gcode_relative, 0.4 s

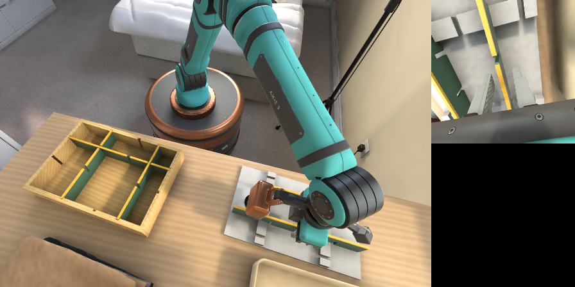R 799 405 47, 0 0 -100, 98 -19 0, 29. Camera 950 201 616, -55 -4 -84, -11 99 3

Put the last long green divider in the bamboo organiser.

G91 G1 X0.0 Y0.0 Z0.0 A0.0 B0.0 C0.0 S0.0
